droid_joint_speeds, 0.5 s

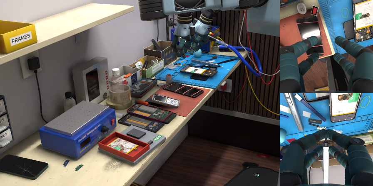R joints 68 36 -89 108 51 -71 -19, 488 -64 111, 36 14 -92, -13 99 9, 0, tips 19 -5 130, 19 5 130, -19 11 131, -19 -12 130. L joints 83 48 -96 122 -103 79 -16, 392 122 153, 6 -6 -100, -4 -100 6, 29, tips 18 23 131, 19 -23 131, -19 -22 131, -19 22 131. Torso joints 695. Base. Camera -528 1255 645, 66 -62 -42, -70 -71 -5

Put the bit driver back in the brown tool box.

[-0.04, -0.27, 0.20, -0.41, 0.15, -0.19, 0.81, 1.00, 0.000, 0.000, 0.000, 0.000, 0.000, 0.000, 0.000, 0.000, 0.000, 0.000, 0.000, 0.000, -0.04, -0.07, 0.00, -0.13, 0.09, -0.05, 0.99, 0.74, 0.000, 0.000, 0.000, 0.000, 0.000, 0.000, 0.000, 0.000, 0.000, 0.000, 0.000, 0.000, -0.001, 0.000, 0.000, 0.000]
